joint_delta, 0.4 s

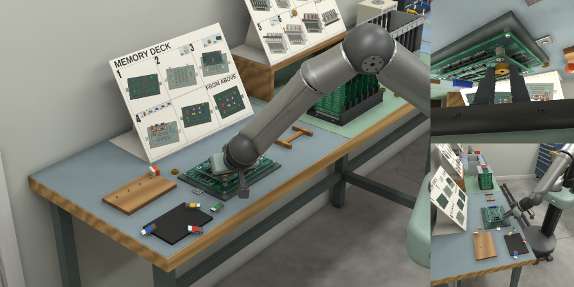R joints -46 46 -27 104 -51 33 -59, 609 102 59, 47 -54 -70, 76 65 1, 18. Torso joints 506. Base. Camera -7 1537 1004, 36 -80 -48, -92 -40 -2

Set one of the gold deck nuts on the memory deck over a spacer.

R507493506503504499490482 B500500500
